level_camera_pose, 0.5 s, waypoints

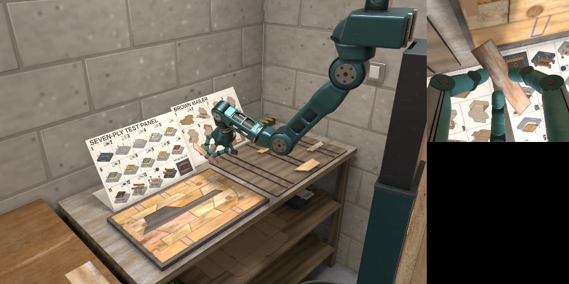R -37 739 1410, -50 82 28, -87 -46 -18, 31, tips 0 -23 152, 22 13 153, -20 12 152. Base. Camera 867, -1 44 90, 100 3 0
R491685602450582528413454482031t500500500i500500500m500500500 B500500500

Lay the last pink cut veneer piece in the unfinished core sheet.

R475684595444577530434437541029i498499499m501500500
